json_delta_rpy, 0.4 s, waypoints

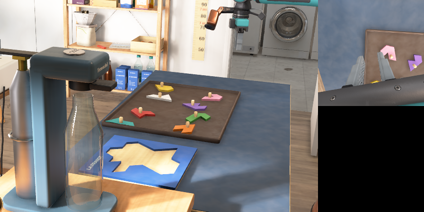R 656 -252 219, 0 0 -100, -21 98 0, 27. Camera 612 1732 633, 17 -93 -33, -98 -20 4

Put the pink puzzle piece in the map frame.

{"arm": {"position": {"x": 81.5, "y": 78.8, "z": -129.2}, "rotation": {"roll": 0.2, "pitch": 0.2, "yaw": 18.9}}}
